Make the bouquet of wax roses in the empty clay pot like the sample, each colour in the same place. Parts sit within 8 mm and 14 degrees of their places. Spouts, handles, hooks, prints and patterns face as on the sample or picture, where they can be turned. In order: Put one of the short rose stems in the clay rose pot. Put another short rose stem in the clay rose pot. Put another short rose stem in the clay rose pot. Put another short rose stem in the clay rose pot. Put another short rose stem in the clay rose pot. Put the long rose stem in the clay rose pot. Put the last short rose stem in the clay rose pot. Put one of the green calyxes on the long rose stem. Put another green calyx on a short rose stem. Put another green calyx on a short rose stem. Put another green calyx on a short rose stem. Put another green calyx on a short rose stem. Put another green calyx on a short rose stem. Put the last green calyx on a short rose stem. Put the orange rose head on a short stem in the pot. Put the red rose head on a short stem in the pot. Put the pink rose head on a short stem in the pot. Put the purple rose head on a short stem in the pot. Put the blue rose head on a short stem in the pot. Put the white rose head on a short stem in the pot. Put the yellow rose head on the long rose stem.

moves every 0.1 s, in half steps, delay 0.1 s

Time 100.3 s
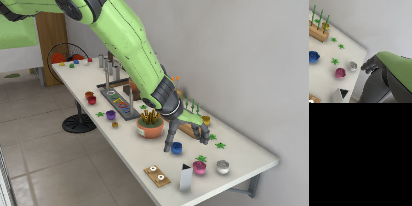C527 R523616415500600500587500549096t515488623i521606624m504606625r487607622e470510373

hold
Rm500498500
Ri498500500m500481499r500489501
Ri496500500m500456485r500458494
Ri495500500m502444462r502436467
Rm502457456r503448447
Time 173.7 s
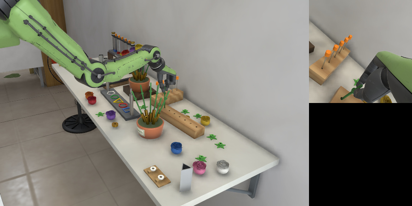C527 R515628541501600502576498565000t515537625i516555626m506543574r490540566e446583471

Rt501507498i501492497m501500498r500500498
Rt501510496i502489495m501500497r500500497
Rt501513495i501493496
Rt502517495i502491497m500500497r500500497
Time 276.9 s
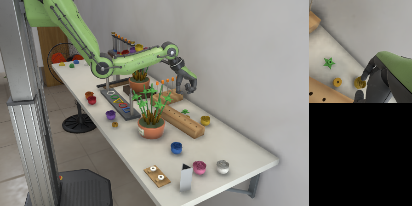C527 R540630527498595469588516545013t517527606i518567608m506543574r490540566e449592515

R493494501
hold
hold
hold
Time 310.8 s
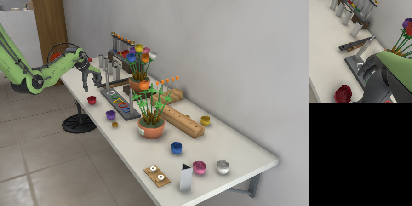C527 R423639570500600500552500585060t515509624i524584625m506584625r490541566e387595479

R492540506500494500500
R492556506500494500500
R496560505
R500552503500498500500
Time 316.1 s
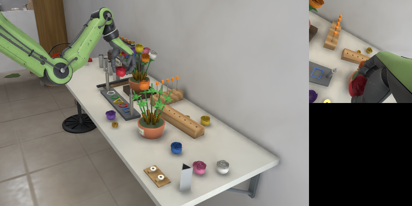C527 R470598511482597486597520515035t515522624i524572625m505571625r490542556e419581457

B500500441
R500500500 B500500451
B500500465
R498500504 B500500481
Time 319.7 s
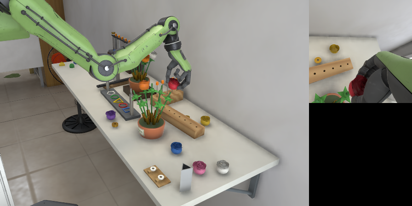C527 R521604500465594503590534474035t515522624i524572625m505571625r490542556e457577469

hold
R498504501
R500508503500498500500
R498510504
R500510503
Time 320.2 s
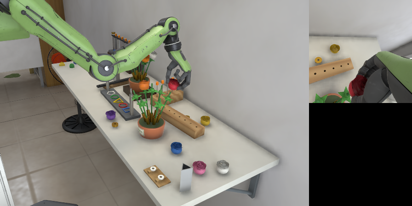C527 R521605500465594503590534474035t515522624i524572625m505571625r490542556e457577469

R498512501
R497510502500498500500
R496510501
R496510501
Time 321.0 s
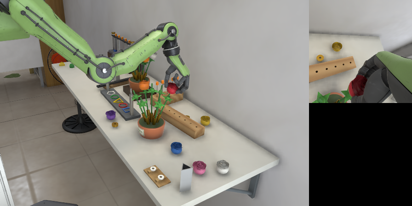C527 R520609501465594502591534476035t515522624i524572625m505571625r490542556e455579469

R493514501
R493516501t503526492i497483495m501486495r500501499
R493518501
R493518501
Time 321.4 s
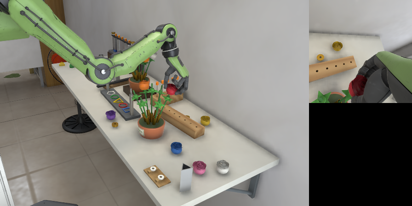C527 R519610501466594503591534476034t515522624i524572625m506571625r490543556e454580468

R490518500
R490518500
R491518502
R493518501500498500500
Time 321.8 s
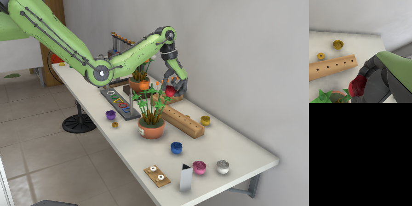C527 R518613501466594503591534476035t515522624i523572625m507571625r490543555e453582468

R493516501
R500500500500500500500t503527492i499484496m499488496
hold
hold
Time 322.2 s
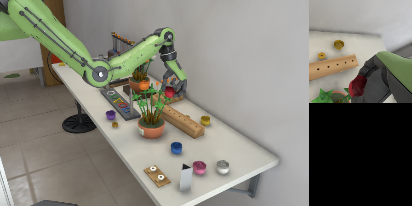C527 R518613501466594503591533476035t515521624i523571625m506571625r490543555e452582467

hold
hold
hold
R498502501500500503500t503523494i498486497m500489497
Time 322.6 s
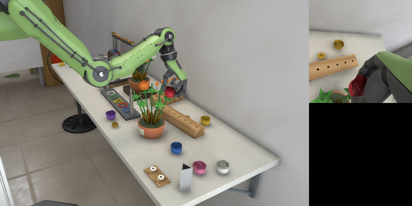C527 R518613501466594503591534476035t515522624i524571625m506571625r490543555e452582467

Rt501510498i499494499m500495499
Rt500499500i500501500m500501500
Rt500498500i500502500m500502500
Rt500498500i500503500m500503500
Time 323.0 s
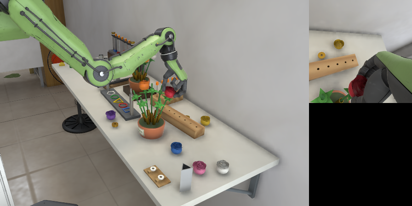C527 R518613501465594502591534476038t515520624i524573625m506572625r490543555e453582468

R500500500t500497500i500503500m500504500
Rt500491500i500509500m500509500r500498504
Rt500493500r500497506
Ri500505500r500497507
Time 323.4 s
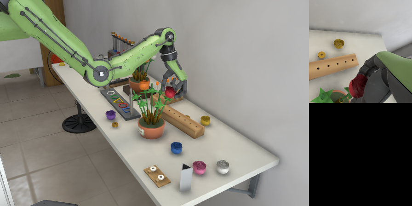C527 R518614501465594502591535476050t515514624i524579625m506579625r490542557e453582468

Rr500499506
Rr500500504
Rr500500503
hold
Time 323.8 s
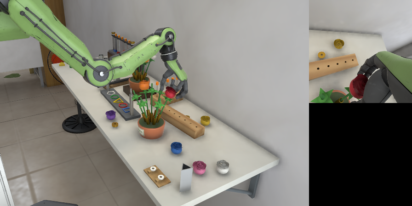C527 R518614501465594502591534476056t515511624i524582625m506582625r490540565e453582468

hold
hold
hold
R499500498500500500500
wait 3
R507478499
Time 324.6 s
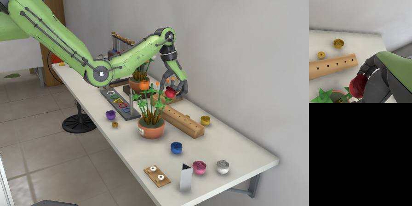C527 R518614501465594502591534476056t515511624i524582625m506582625r490540566e453582468

R518456496500502500500t500498500i500502500m500502500
R529442488499504498500
R538448470496508495500
R545476434493512491500
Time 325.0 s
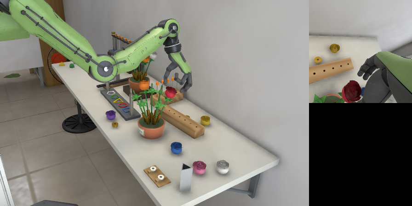C527 R524603498467594502591532473059t515510624i524584625m506584625r490540566e458576468

R547510405489518489500
R542542391487518487500
R532562391487518487500
R524574395489518486500
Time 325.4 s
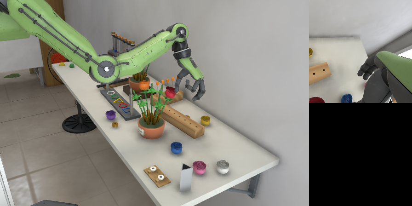C527 R533610476475597498589522459060t515510624i524584625m506584625r490540566e459576455

R520578398491518485500
R515582399493518485500
R515580399496520482500
R516574404500522480500
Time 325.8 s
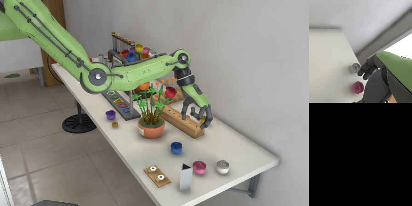C527 R537626458484599496584511448060t515510624i524584625m506584625r490540566e456578445

R517562411503522478500
R513544429504518482500
R510528451505512486500
R506512475503506490500
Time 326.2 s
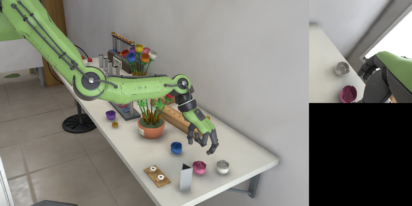C527 R542638441497600499577502436060t515510624i524584625m506584625r490540566e453579436

hold
hold
hold
hold
hold
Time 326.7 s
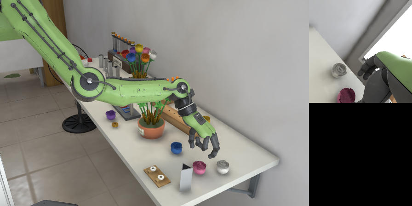C527 R542639439500600500576500435060t515510624i524584625m506584625r490540566e452579435

R499522498498494501500
R496544498498486501500
R497558500500482500500
R497560500500482500500
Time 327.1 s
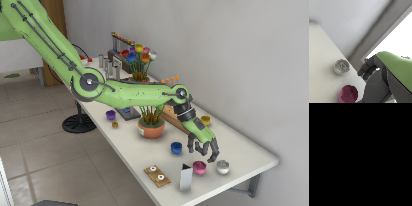C527 R542647438500600500581500441060t515510624i524584625m506584625r490540566e451580436

R500552500500484500500
R500538500500486500500t500503500i500497500m500497500
R498528501500490500500t501507500m500498500
R498522501500492500500t500503500m500498500
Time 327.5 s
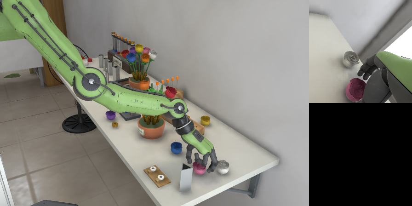C527 R542655438499600500586500449057t515511624i524583625m506583625r490540566e452581439

R500512500t500506500i500498500m500498500
Rt500498500i500499500m500499500
hold
Rt500503500i500496500m500496500
Ri500495500m500495500
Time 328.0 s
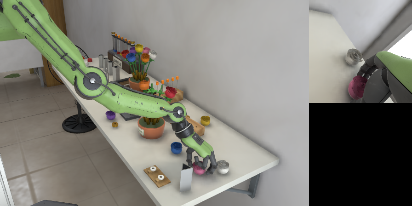C527 R542658438499600500588500452053t515513624i524581625m506581625r490540566e452580440

Ri500495500
Rt500504500i500495500m500495500
Ri500495500m500495500
Rt500503500i500495500
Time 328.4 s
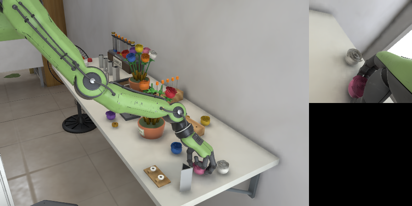C527 R542658438499600500588500452042t515518624i524575625m506575625r490540566e452580440

Rt500500501i500499500m501500500
Rt501511499i500496499m500496499r500500499
Rt502522495i499491498m500491497r500500497
Rt503529492i498487497m499487496
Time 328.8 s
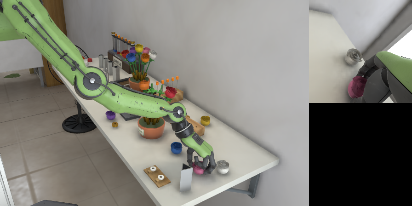C527 R542658438499600500588500452039t515519625i524573625m507573625r490540565e452580440

Ri498486497r500500497
Rt502526492i498484496m499485495r500500497
Rt502525493
Rr500500497
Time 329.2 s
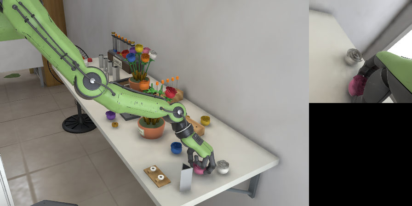C527 R542658438499600500588500452035t516523624i524573625m505572625r490540561e452580440

Rr500501497
R500496500
R500476500500508500500
R499452506499510498500t501526492r500501498
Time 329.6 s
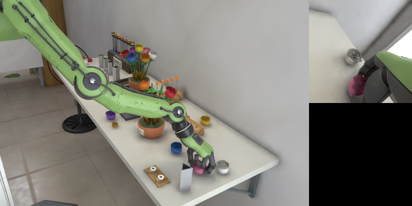C527 R542657438499600500588500452035t515522624i524573625m505572625r490541558e452580440

R498424524492496499500
R494408545486478501500
R488396560482466499500r500501499
R480394566481460495500
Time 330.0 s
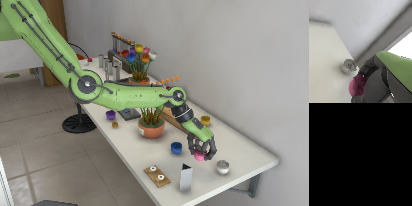C527 R541640444500600493591496458035t515523624i524573625m505572625r490542556e448582433

R473392569483458491500
R467394569484458489500
R464396568485460487500
R463398567486460485500
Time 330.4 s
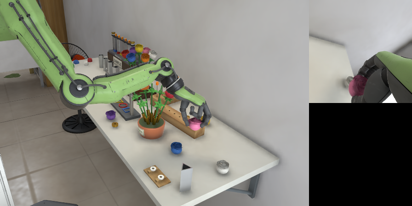C527 R535617458512598481598486488035t514523624i524573625m505572625r490543556e444583427

R461406561486464488500
R459418552487468490500
R464438538488476491500
R470458523491484495500
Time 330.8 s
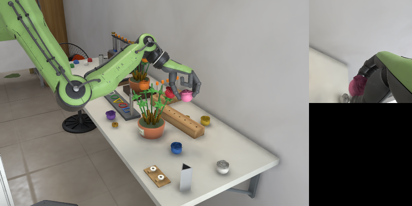C527 R527597469526593476596477515035t514523624i524573625m505572625r490543556e443583426

R484480512496492498500
hold
R500500503
hold
